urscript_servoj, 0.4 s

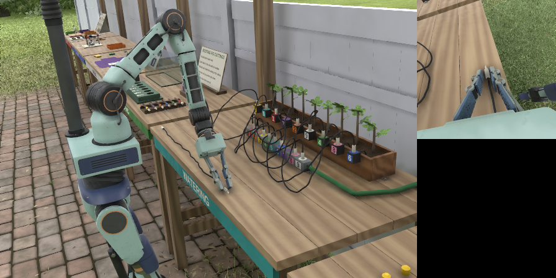R joints -17 50 -19 132 -82 31 -4, 356 -201 887, -1 -71 -71, -100 0 1, 21. Torso joints 440. Base. Camera -160 -1485 1595, 32 87 -36, 92 -38 -9
servoj([-0.3053, 0.8640, -0.3271, 2.2984, -1.4250, 0.5385, -0.0721])
rq_move(215)
set_torso([0.440])
set_base([0.000, 0.000, 0.0000])

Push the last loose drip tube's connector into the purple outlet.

servoj([-0.3075, 0.8819, -0.3287, 2.2924, -1.4396, 0.5320, -0.0505])
